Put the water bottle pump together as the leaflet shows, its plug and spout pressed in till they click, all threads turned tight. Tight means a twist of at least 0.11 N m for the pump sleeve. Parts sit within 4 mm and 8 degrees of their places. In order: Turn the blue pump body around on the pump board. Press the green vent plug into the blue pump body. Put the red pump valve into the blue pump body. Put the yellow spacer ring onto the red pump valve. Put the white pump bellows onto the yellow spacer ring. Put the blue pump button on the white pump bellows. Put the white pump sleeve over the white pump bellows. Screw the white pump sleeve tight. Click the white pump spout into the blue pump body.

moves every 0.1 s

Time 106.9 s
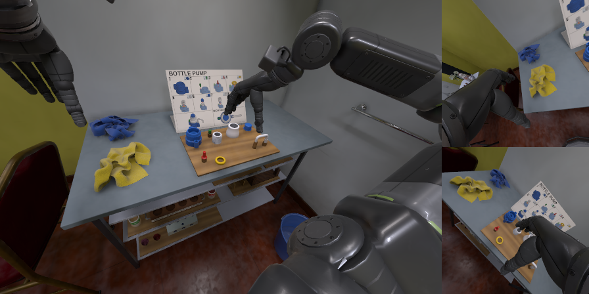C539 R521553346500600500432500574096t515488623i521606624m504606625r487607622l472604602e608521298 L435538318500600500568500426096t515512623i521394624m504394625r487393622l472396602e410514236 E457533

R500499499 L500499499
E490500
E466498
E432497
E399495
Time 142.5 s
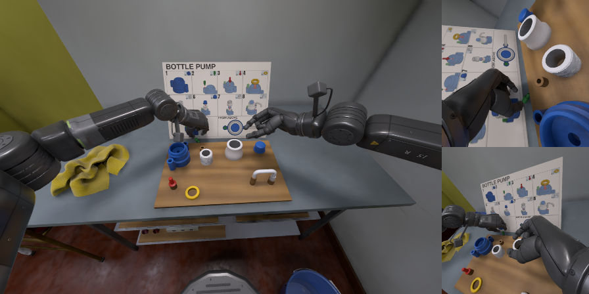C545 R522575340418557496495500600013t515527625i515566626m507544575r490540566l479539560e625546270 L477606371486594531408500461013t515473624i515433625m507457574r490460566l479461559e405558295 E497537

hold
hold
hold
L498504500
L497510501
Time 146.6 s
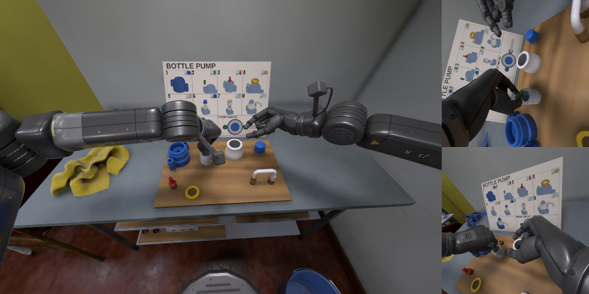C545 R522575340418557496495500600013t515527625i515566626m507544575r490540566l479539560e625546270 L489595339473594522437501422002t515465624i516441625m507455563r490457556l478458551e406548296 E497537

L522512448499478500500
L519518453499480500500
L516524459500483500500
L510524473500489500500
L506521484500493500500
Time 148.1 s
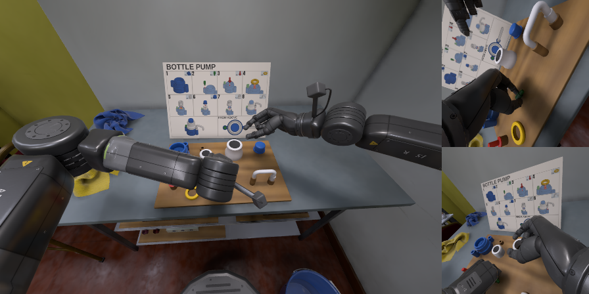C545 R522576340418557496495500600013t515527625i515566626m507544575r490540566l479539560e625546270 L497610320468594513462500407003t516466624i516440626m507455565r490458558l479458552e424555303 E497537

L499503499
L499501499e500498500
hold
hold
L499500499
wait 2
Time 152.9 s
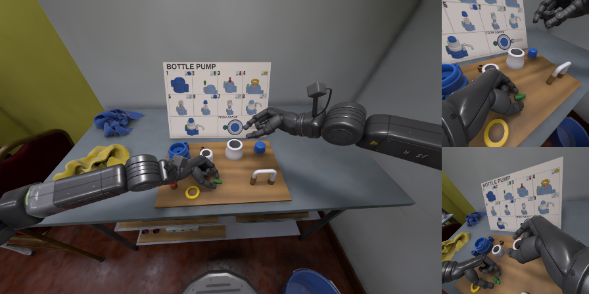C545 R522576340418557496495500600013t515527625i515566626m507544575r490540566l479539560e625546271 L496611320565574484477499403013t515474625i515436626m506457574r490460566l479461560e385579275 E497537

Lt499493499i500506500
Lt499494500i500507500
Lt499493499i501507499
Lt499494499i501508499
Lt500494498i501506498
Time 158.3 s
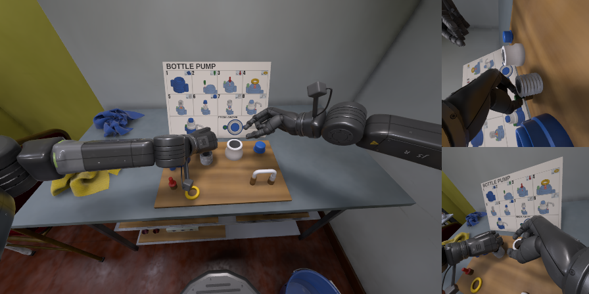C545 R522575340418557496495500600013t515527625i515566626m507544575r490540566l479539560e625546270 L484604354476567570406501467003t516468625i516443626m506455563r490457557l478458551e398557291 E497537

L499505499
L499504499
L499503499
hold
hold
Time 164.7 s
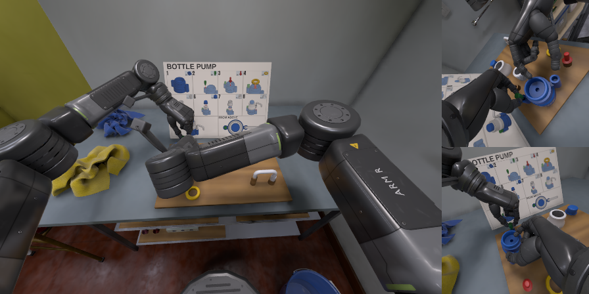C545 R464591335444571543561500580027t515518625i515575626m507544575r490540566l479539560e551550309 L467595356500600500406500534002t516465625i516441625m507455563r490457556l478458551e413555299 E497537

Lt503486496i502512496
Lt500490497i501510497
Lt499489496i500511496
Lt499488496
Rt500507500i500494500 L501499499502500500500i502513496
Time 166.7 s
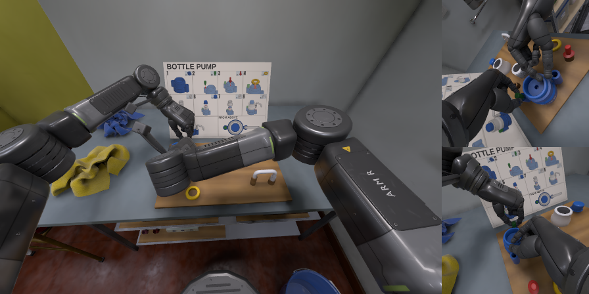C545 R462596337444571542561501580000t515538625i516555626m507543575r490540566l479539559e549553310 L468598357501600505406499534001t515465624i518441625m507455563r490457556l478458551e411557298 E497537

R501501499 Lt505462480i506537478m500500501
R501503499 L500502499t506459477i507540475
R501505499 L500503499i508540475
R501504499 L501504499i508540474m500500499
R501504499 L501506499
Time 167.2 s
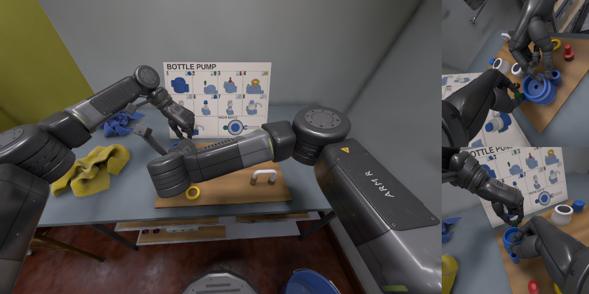C545 R462597337443571543561501579000t515537625i517555626m507543575r490540566l479539560e549554310 L468599357501600505406499534000t515463624i516441625m507455563r490457556l478458551e411557298 E497537

R501504499i499501500 L501508499
L500510499
L500513499
Ri500498499 L500515499
L500516499
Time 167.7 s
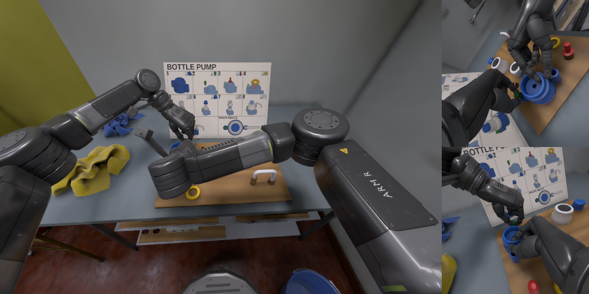C545 R462598338444571543561501579000t515538625i516558626m507543575r490540566l479539560e549554310 L468601357501600506406499533000t513463624i516441625m507455562r490457556l478458551e411558298 E497537

Ri501496499 L500514499t507460477i508540476
L500514499
R500500499i500495499 L500510499
Ri500494498 L500505499
Ri500494498 L501501499
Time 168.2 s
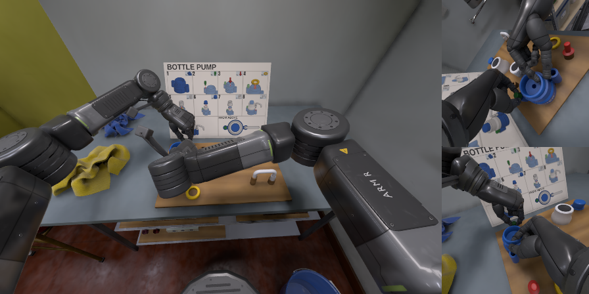C545 R462598338444571543561501579000t516538625i516558626m507543574r490540566l479539560e549555310 L468601357501600506406499533000t513463624i516441625m507455562r490457556l478458551e411559298 E497537

Ri500494498 L501499500e501496501
Ri500494498 L501497500
L501496500
L501498499
Ri501494498 L501499499
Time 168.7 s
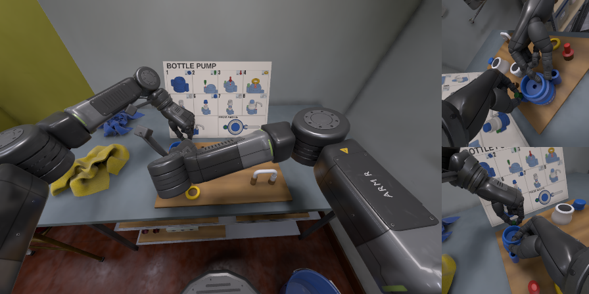C546 R462598337444571542561501579000t515537625i516557626m507543574r490540566l479539560e549554309 L468600356501600505406499534000t513463624i516440625m507455562r490457556l478458551e411557297 E497537

L501500499
hold
Rt500501499
Ri501494498
hold
R501498498t500495500i500499499 Lt504476490i504525489
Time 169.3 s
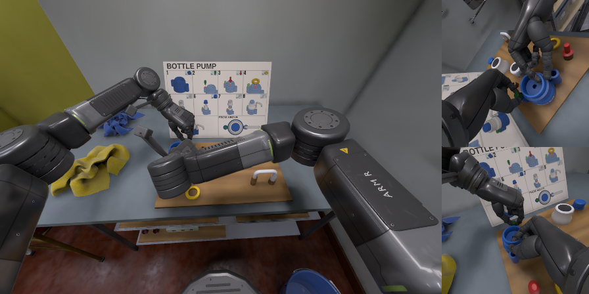C545 R462598337444571543561501579000t515538624i516556625m507543574r490540566l479539560e549554309 L468600356500600505406499534000t513463624i516440625m507455562r490457556l478458551e411557297 E497537

R501497498t499488500i499506499 Lt500498499i500503499
R501496498i499508498 Lt500501500i500499500
R501496498i499508498 Lt500501500i500498500
R501496499t500498500i499506500 L501498499t500501500i500498500
R501495499t501501500i500503501 L501496499t500501500i500498500
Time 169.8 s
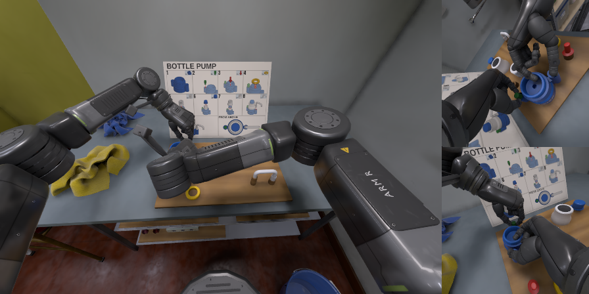C545 R462597337444571542561501580013t514526624i515566624m507543575r490540566l479539560e549554309 L468600356500600505406499534004t513466624i516438625m507455562r490457556l478458551e411557297 E497537

R503491498i500501502 L501495499t501509500i500492500m500501504r500502502l500501501
R508485494 Lt501511500i499492500m500502507r500502506l501502505
R517479490501499500500 L501494498t501508500i499495500m500502507r500500505l500501504
R529476487501496501500i500499500 L501485498t501503500m499500506r500500503l500501503
R541477488501493502500m500501500 L501478493500498500500t501501500m499499505r500500502l500500502
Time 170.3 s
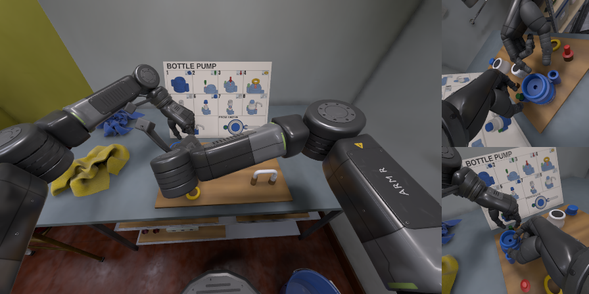C545 R468590334443570542559500581013t515527624i515567626m507543574r490540566l479539560e556549309 L468597356500600505406499534017t514476624i515430625m507457570r490459561l478460555e411556297 E497537

R550482490501491502500 L500476481500494500500r500500502
R554489493501489502500 L498481467499489500500r500500502l501500502e464493480
R555493495501488503500 L495487454498484500500m500500501r500500502e453495471
R555496497501487503500 L495493447498480500500r500500502l500500502e451497465
R556498499501486504500 L495498444498478499500r500500502e453499462
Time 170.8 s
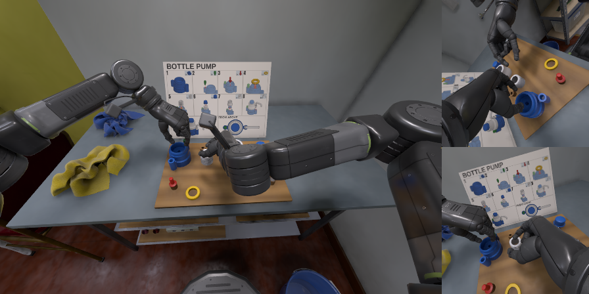C545 R489585331434567533546501589013t515527624i515567626m507544574r490540566l479539560e590547302 L466590343499600504402499518018t515476624i515430625m506457574r490459564l479460558e394553287 E497537

R557499500501485504500 L495502444498479499500e458498460
R556501500501485504500 L495507447497481499500r500501501l501501501
R557501502501485503500 L496510454497484499500
R555503502501485503500 L497513466498489499500
R555503503501486504500 L498511479499494499500
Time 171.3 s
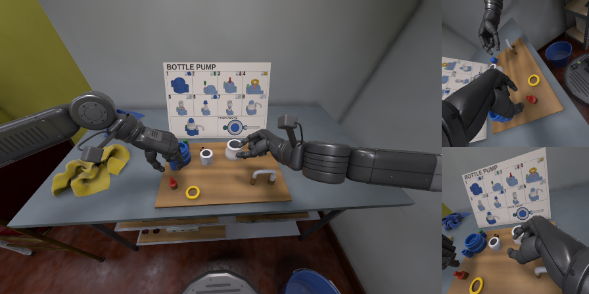C545 R516586331424563516522501598013t515527624i515567626m507544574r490540566l479539560e624551273 L463593319500600501401500486018t515476624i515430625m506457574r490460566l479461560e377553271 E497537

R553503502501487504500 L499506491
R550502503501488503500 L500501497
R544501503501490503500
R538501502501492502500
R535502501501493501500
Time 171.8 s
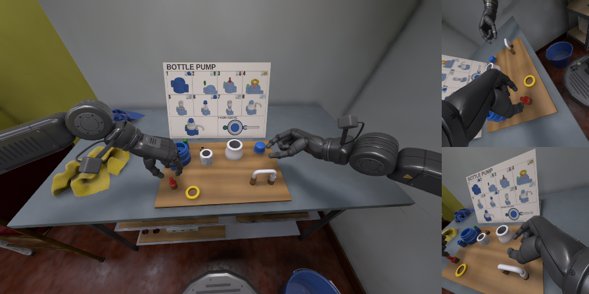C545 R541587332419558501502501600013t515527624i515567626m507544574r490540566l479539560e634552251 L463595316500600500402500483018t515476624i515430625m506457574r490460566l479461560e376554269 E497537

R532503501501494501500
R528502501501495501500
R516501500
hold
R499499498500499500500
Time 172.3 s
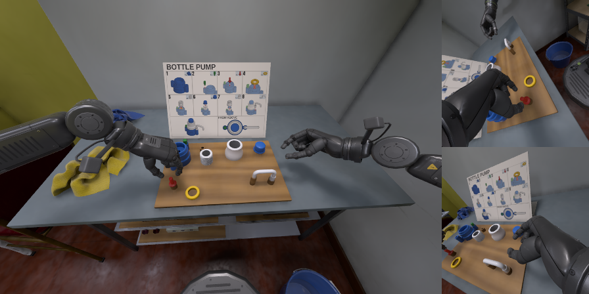C545 R552588332418557497496500600013t515527624i515567626m507544574r490540566l479539560e636554245 L463595316500600500402500483018t515476624i515430625m506457574r490460566l479461560e376554269 E497537

hold
R499499499
hold
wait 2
R498499499 L498500499
hold
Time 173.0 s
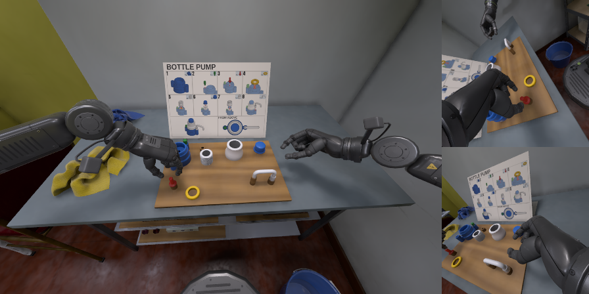C545 R552589332418557496495500600013t515527624i515567626m507544574r490540566l479539560e636554245 L463595316500600500402500483018t515476624i515430625m506457574r490460566l479461560e376554269 E497537

R498499499
hold
hold
L500502499t500499500i500501500
L501505499t500495500i500505500
L501509499
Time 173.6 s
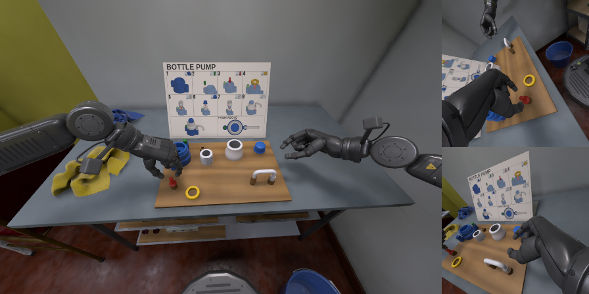C545 R552589332418557496495500600013t515527624i515567626m507544574r490540566l479539560e636554245 L463596316500600500402500483017t515476624i515430625m506457574r490460566l479461560e376555269 E497537

L500510499t500496500i500505500
L500510499t500496500i500505500
L499509499t500496500i500505500
L500506499i500506500
L499503500t500496500i500506500
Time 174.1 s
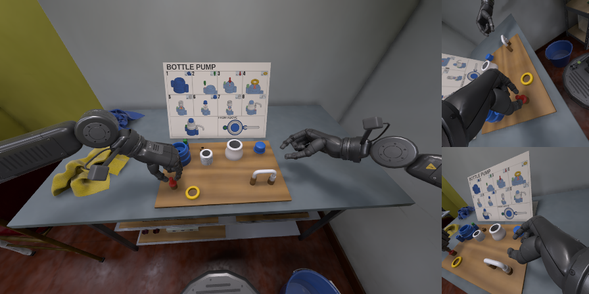C545 R552589332418557496495500600013t515527624i515567626m507544574r490540566l479539560e636554245 L463601316500600500401500483005t515468624i516439626m506457574r490460566l479461560e376557269 E497537

Lt500496500i501506500
Lt500496500i501506500
Lt500498499i501505498
Lt501492497i502509496m500500498r500500498l500499498
L500500499t501486495i502513494m500500497r500500497l501500497
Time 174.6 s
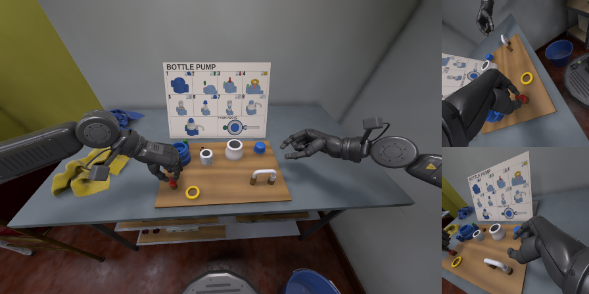C545 R552589332418557496495500600013t515527624i515567626m507544574r490540566l479539560e636554245 L463602316500600500402500483001t515467624i516444625m506457573r490460565l479461559e376557269 E497537

L500496499t502485495i502513495m500500497r500500497l501500497
L500488499m500500497r500500497l501500497
L499477502500499500500m500500497r500500497
L500468509m500500497r500500497l500500498e505484507
L500465521499497500500m500500497r500500497l500500498
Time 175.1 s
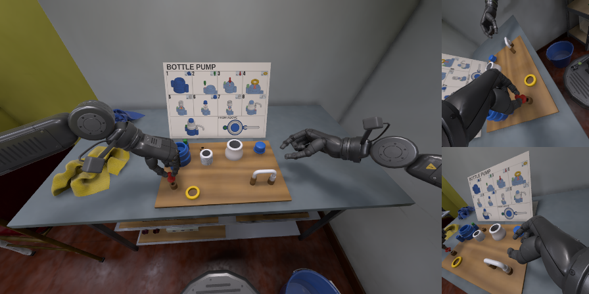C545 R552589332418557496495500600013t515527624i515567626m507544574r490540566l479539560e636554245 L463594317500600500402500482000t515465624i516444625m506456569r490460561l479461555e377554270 E497537

L500467536500496500500
L500475548500495500500t502487496m500500497r500499497l500499498
L500483555500496501500
L500493549500496501500m500500497
L500501538m500499498r500499499l500499499e519498519
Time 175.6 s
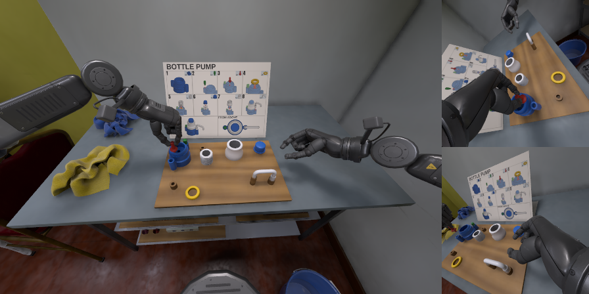C545 R552589332418557496495500600013t515527624i515567626m507544574r490540566l479539560e636554245 L463584339499600499403499475000t515465624i516444625m506456565r490459557l479460552e387550281 E497537

L499505522
L499503510
Lr499499499l500499499
hold
hold
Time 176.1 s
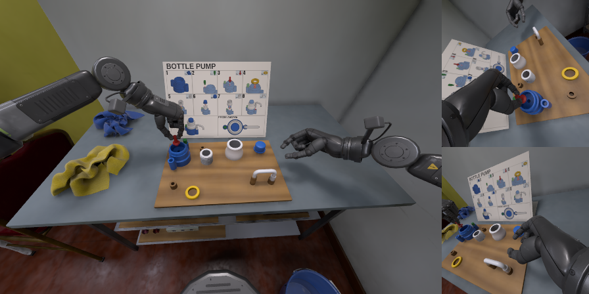C545 R552588332418557496495500600013t515527624i515567626m507544574r490540566l479539560e636554244 L464585345499600500403499474001t515465624i516444625m506455563r490458556l478458551e390549284 E497537

L499503499501499499500
L499507499502499498500
L499511499
L499513498
L499513499
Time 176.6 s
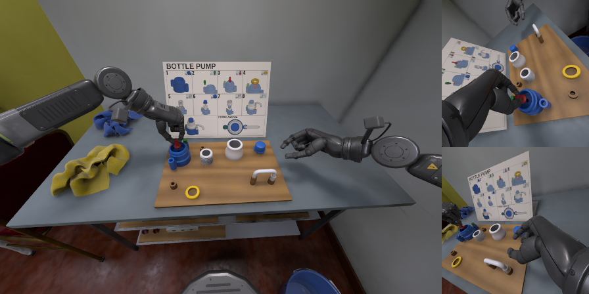C545 R552588332418557496495500600013t515527624i515567626m507544574r490540566l479539560e636554244 L464590345501600501404501473001t515465624i516444625m506455563r490458556l478458551e388552283 E497537

L499511499
L500509499
L500508499
L499507499
L499506499
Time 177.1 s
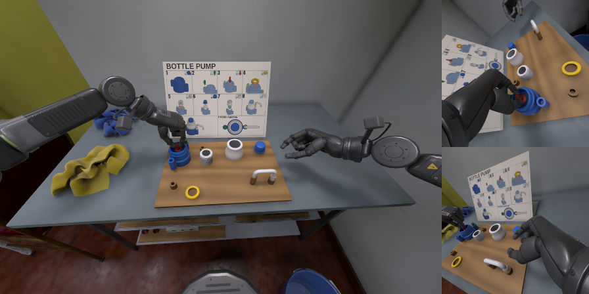C545 R552588332418557496495500600013t515527624i515567626m507544574r490540566l479539560e636554244 L463594345501600501404501474001t515465624i516444625m506455563r490458556l478458551e388554283 E497537

L499504499
hold
hold
L499500499t502490497i501510496r500499500
Lt501497499i501503499
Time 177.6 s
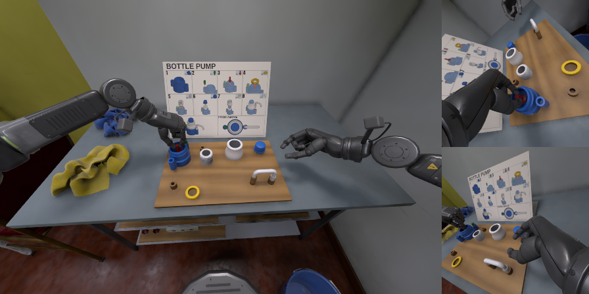C545 R552588332418557496495500600013t515527624i515567626m507544574r490540566l479539560e636554245 L463595345501600501404501474001t515465624i516444625m506455563r490458556l478458551e388555283 E497537

Lt500501500i500499500r500501500
L500499499t500501500i500499500r500501500
L500497499t500502500i500498500
L500495499t500502500i500498500
L499492499t500504500i499494500m500500502r500500501l500501501
L499489499m500501505r500501504l501503503
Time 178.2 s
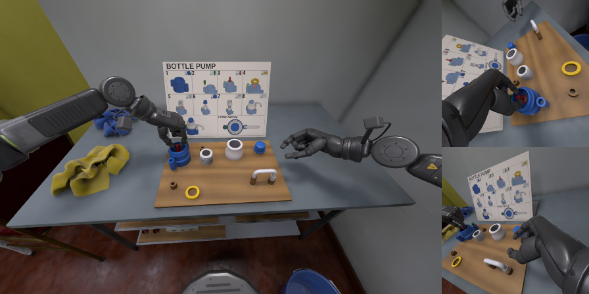C545 R552588332418557496495500600013t515527624i515567626m507544574r490540566l479539560e636554244 L464594345501600501404501474008t515470624i516438625m506455564r490459557l478459551e388554283 E497537

L499488499t500502500m500501504l500501504
L500488499m500502505r500501507l501501503
L500492499m500502504l501501505
Lm500501504r500500504
Lr500500502l500500504
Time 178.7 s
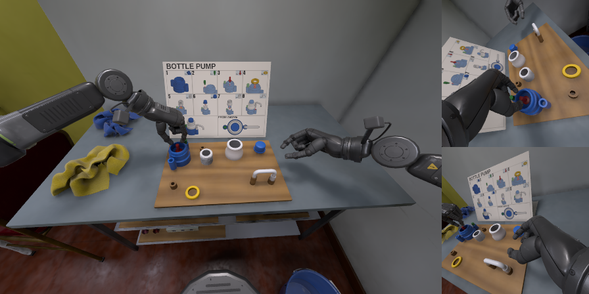C545 R552588332418557496495500600013t515527624i515567626m507544574r490540566l479539560e636554245 L464590345501600501404501473009t515471624i515436626m506458572r490460565l479461558e388553283 E497537

Lm500499502r500500502l500500502
hold
Lt500501501i499498501
Lt500509502i499488502
Lt500524502i499474501m500500501
Lt500534499i500466498m500499501
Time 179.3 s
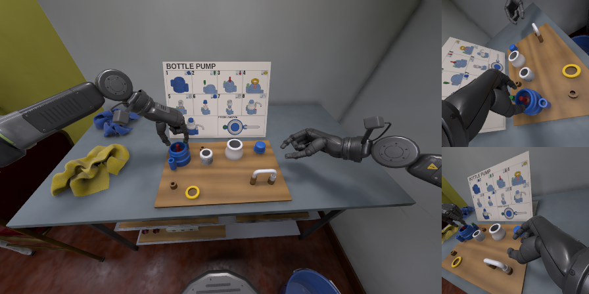C545 R552588332418557496495500600013t515527624i515567626m507544574r490540566l479539560e636554244 L464590345501600501404501474036t515487626i514416628m506457573r490460566l479461560e388553283 E497537

Lt500531497i501472496
hold
hold
hold
hold
L503495490t500495501i500506501e497494497
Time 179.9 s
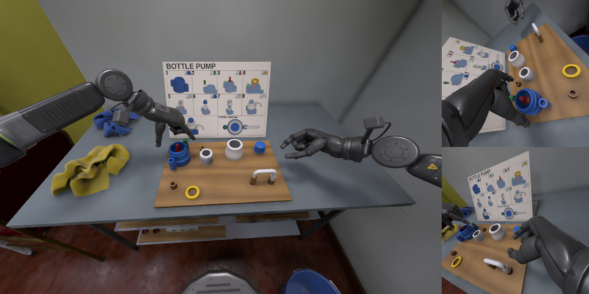C545 R552588332418557496495500600013t515527624i515567626m507544574r490540566l479539560e636554244 L464590345501600501404501474071t515512623i515396624m506456574r490460566l479461560e388553283 E497537

L507494480t500490501i500511501
L513500466500498500500t500487501i500512501
L517511456499497500500t500489498i500507498
L520520450499496500500t500494500i499499500
L521524450499496500500t500491500i500506500m500500498r500500498l500499499e490503489
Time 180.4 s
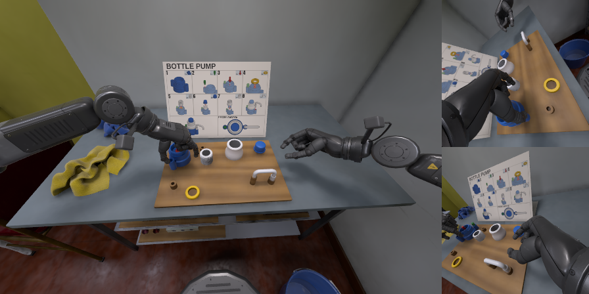C545 R552588332418557496495500600013t515527624i515567626m507544574r490540566l479539560e636554245 L471594327500600501405501470049t515496624i515408626m506456574r490460566l479461559e384552279 E497537

L520527452500496500500t500499499i500503497m500500501r501500500l501500500e493503492
L519529455500497500500t500498500i500501500m500500501r500500501e495506495
L514528465t500495498i500503501m500500499r500500499l500500499e498509498
L510522476499498499500t500500499i500501500m499500500r499500500l499500500
L504512488t500498501i500505499m500500499r500500499l500500499
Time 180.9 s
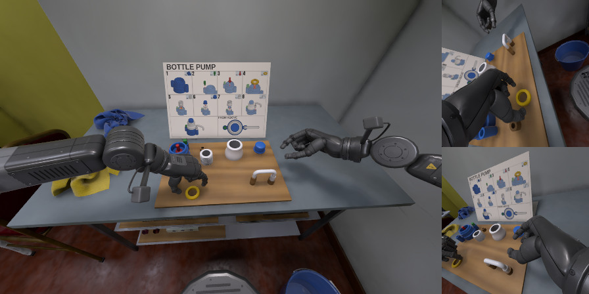C545 R552588332418557496495500600013t515527624i515567626m507544574r490540566l479539560e636554245 L479607310501600500406501465040t515491623i515415625m506456573r490460565l478461559e382555277 E497537

L501506494t500495501i500507498m500500497r500500497l501499498
Lt500492501i500508499
Lm500500497r500500497l501500497
Lm500500497r500500497l500500498
L500501500t500509497i500494492m500500504r500500504l500501503
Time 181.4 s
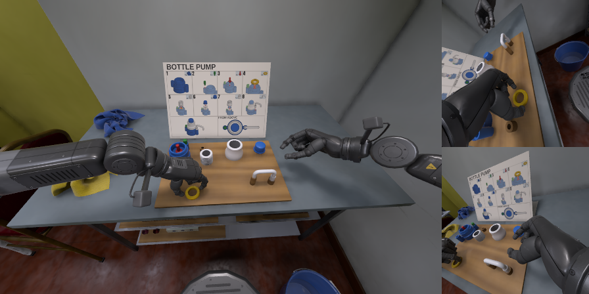C545 R552589332418557496495500600013t515527624i515567626m507544574r490540566l479539560e636554245 L479608310501600500406501465029t515484624i515423624m506456569r490460561l479460556e382556276 E497537

L500505500t500507493
L500510500500501501500t500506493i500495492
L500513500t500501494i500501492
L500512500t500496491i500504493
L499510499t500494491i500505494
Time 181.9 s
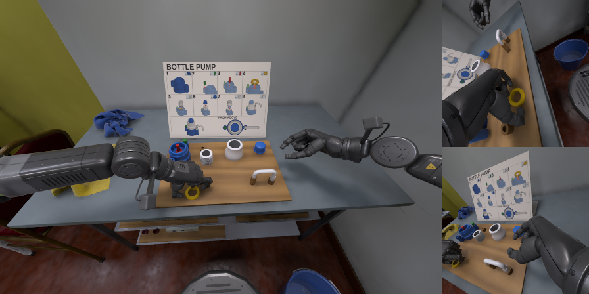C545 R552589332418557496495500600013t515527624i515567626m507544574r490540566l479539560e636554245 L479613310500600500406500466034t516488612i515421609m506456574r490460566l479461559e382558277 E497537

L499507499t500495493i501505498
L499505499t501496496i501504499
L499503499t501495498i501505500
Lt501495499i501505500
L499501499t500499500i500501500
Lt500497500i500503499m500500499r500500499l500500499
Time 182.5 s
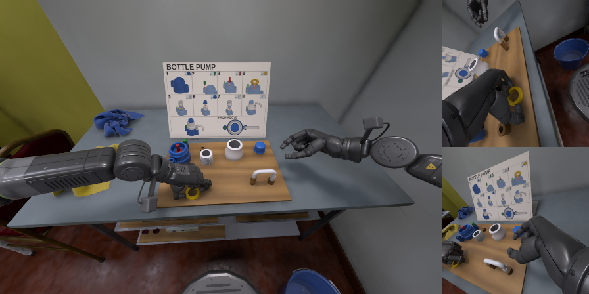C545 R552589332418557496495500600013t515527624i515567626m507544574r490540566l479539560e636554245 L479616310500600500406500466026t516482607i517426608m506456574r490460566l479461559e382560277 E497537

Lt500495499i501505498m500500497r500500497l500500497
Lt500494499i501506498l501500497
Lt500494499i501507499m500500497r500500497
L499498500m500500497r500500497l501499497
L499491500m500500497
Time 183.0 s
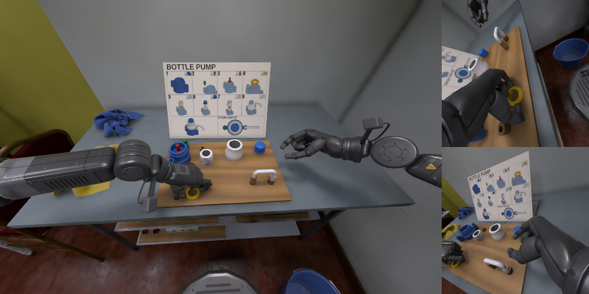C545 R552589332418557496495500600013t515527624i515567626m507544574r490540566l479539560e636554245 L479616310500600500406500466025t516481607i517426607m506456570r490460562l479461556e382560277 E497537

L498482502i501507498m500500497r500500497l500500498
L495471510500499500500m500500497r500500497l500500498
L490464520500498500500
L486463531500497500500m500500497r500499498l500499498
L482468537500497500500e502485502
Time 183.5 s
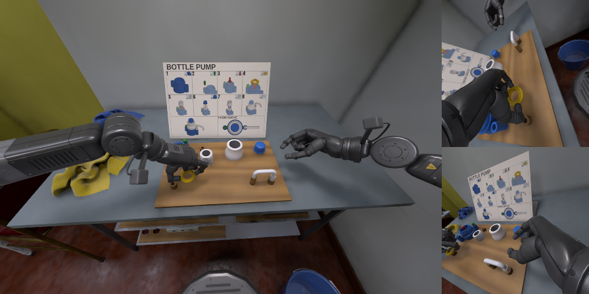C545 R552589332418557496495500600013t515527624i515567626m507544574r490540566l479539560e636554245 L475601319500600500407500463025t516481607i517427607m506456565r490460558l479460552e382555277 E497537

L480475542500497500500
L479479546501497500500m500499498r499499499l500499499
L479484546501497500500
L480490543500497500500
L483497534r500499499l500499500
